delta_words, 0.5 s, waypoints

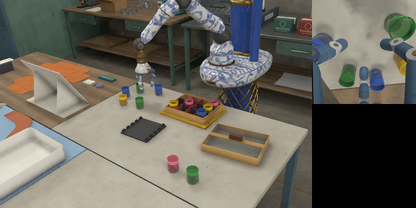R -127 781 1688, 1 100 0, -98 1 -18, 61, tips 0 -38 147, 33 19 147, -33 19 147. Base. Camera 887, -4 47 88, 100 8 0

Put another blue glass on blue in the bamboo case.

R left 133 down 14 away 90 ccw 1 open 1t500500500i500500500m500500500 B500500500
